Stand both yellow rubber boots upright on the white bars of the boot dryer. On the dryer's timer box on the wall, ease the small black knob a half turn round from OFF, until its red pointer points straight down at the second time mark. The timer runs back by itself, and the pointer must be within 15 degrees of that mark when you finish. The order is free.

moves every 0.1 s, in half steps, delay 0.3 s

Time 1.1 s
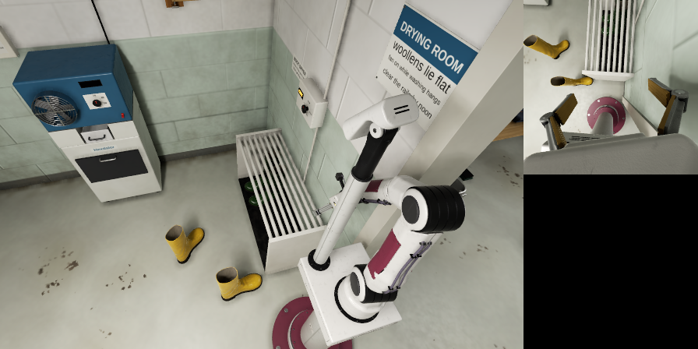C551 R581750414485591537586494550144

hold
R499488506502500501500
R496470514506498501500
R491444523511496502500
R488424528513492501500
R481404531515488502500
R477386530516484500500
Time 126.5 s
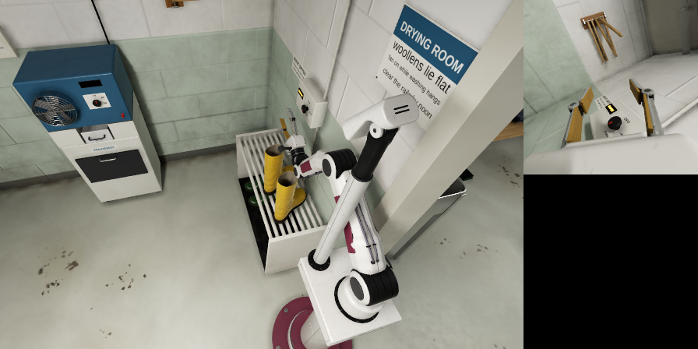C551 R536712515472462588526409469080

hold
hold
hold
hold
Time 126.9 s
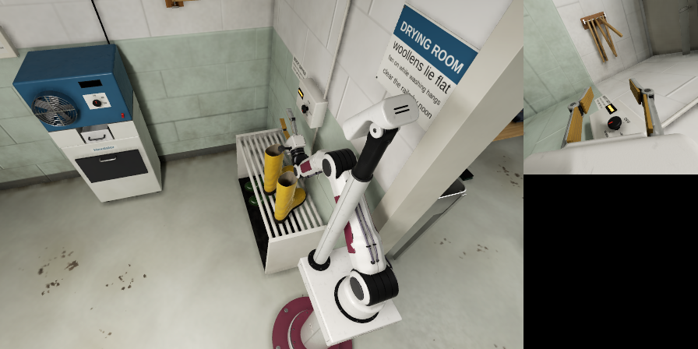C551 R536712515472462588526409469080

hold
hold
hold
hold
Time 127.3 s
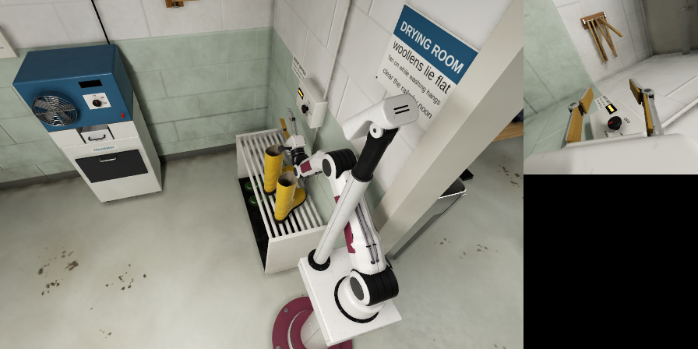C551 R536712515472462588526409469080

hold
hold
hold
hold
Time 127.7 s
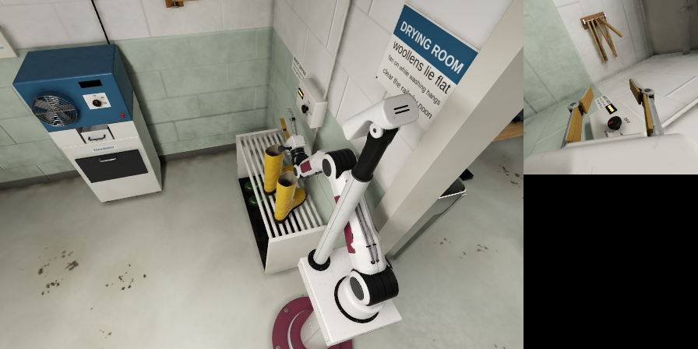C551 R536712515472462588526409469080

hold
hold
hold
hold
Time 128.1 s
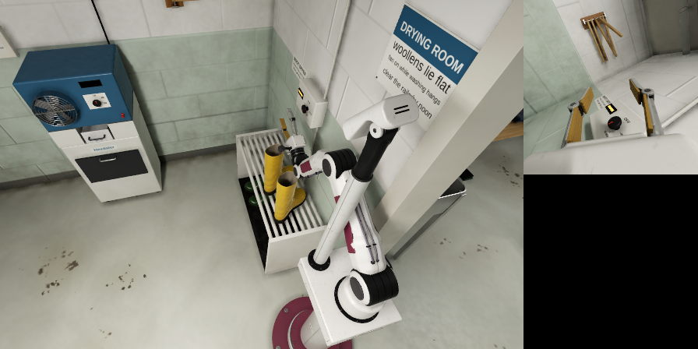C551 R536712515472462588526409469080

hold
hold
hold
hold
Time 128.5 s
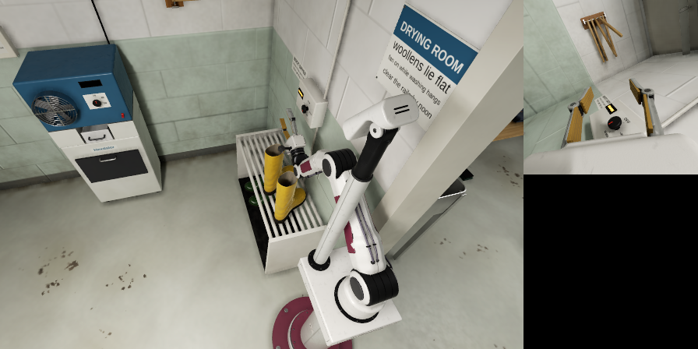C551 R536712515472462588526409469080

hold
hold
hold
hold
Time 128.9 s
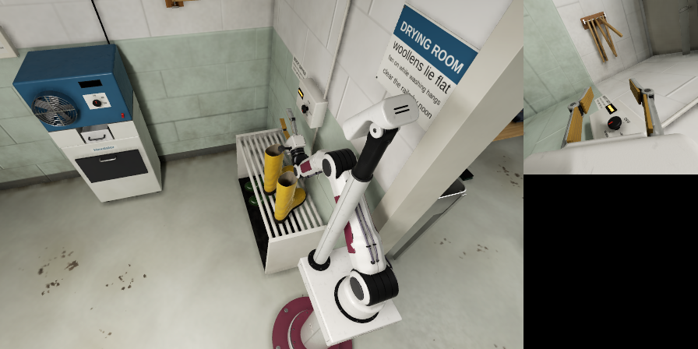C551 R536712515472462588526409469080

hold
hold
hold
hold
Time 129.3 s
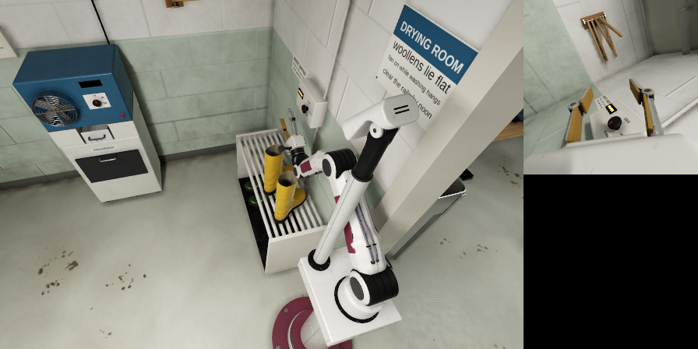C551 R536712515472462588526409469080

done
